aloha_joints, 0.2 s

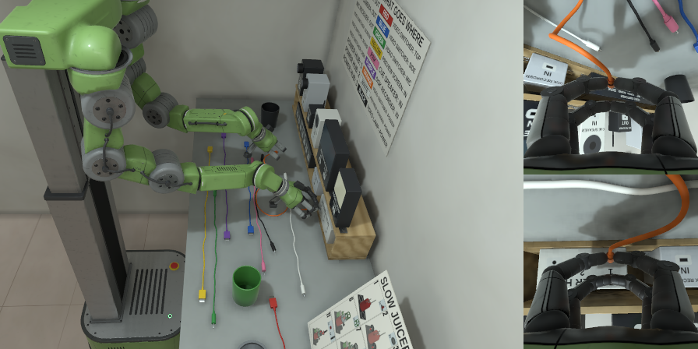R joints -16 -12 58 35 -16 -35 -49, 672 -86 50, 80 0 -60, 0 100 0, 6, tips 18 -11 131, 18 11 131, -18 5 132, -18 -5 132. L joints -25 -18 50 74 -2 -101 -3, 555 133 122, 53 36 -76, -56 83 0, 6, tips 19 11 130, 18 -11 130, -18 -6 129, -18 6 129. Torso joints 809. Base. Camera 320 -1017 1070, 12 73 -68, 99 -8 9
[-0.432, -0.306, 0.871, 1.295, -0.043, -1.768, -0.055, 0.05, 0.019, 0.011, 0.130, 0.018, -0.011, 0.130, -0.018, -0.006, 0.129, -0.018, 0.006, 0.129, -0.277, -0.212, 1.009, 0.604, -0.280, -0.618, -0.863, 0.05, 0.018, -0.011, 0.131, 0.018, 0.011, 0.131, -0.018, 0.005, 0.132, -0.018, -0.005, 0.132, 0.809, 0.000, 0.000, 0.000]

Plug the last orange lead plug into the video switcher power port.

[-0.432, -0.306, 0.871, 1.295, -0.043, -1.768, -0.056, 0.00, 0.019, 0.004, 0.126, 0.018, 0.000, 0.124, -0.018, 0.003, 0.123, -0.018, -0.003, 0.123, -0.272, -0.186, 0.995, 0.588, -0.278, -0.612, -0.871, 0.00, 0.018, -0.003, 0.126, 0.019, -0.003, 0.123, -0.018, -0.011, 0.122, -0.018, 0.011, 0.122, 0.809, 0.000, 0.000, 0.000]
